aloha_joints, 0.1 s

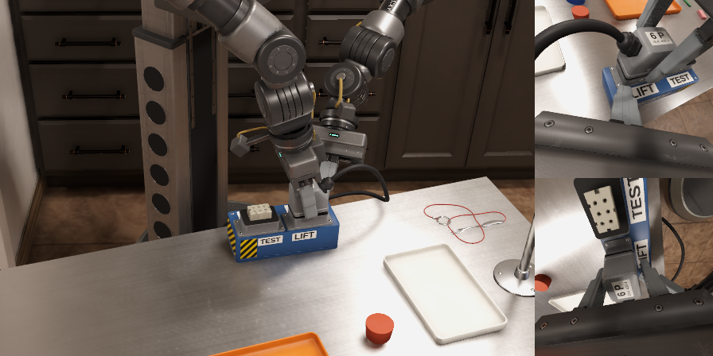R joints -53 130 22 114 -35 6 95, 473 -394 97, 14 16 -98, -76 65 0, 50. L joints 78 -21 -110 68 -19 -19 -80, 474 -338 70, 27 -75 -61, -94 -34 0, 0. Torso joints 715. Camera 1022 -1336 927, -45 67 -59, 82 57 3
[1.365, -0.369, -1.925, 1.192, -0.340, -0.327, -1.404, 0.00, -0.931, 2.262, 0.386, 1.998, -0.604, 0.096, 1.650, 0.45, 0.715]

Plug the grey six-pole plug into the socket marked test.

[1.348, -0.393, -1.941, 1.132, -0.371, -0.292, -1.406, 0.00, -0.939, 2.263, 0.386, 1.977, -0.601, 0.115, 1.640, 0.09, 0.714]
